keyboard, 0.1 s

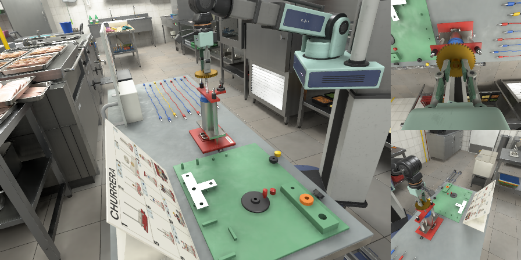R 17 247 925, 0 100 0, -29 0 96, 25. Base. Camera 568, -5 49 87, 100 9 0

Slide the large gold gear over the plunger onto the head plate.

> f5 x25
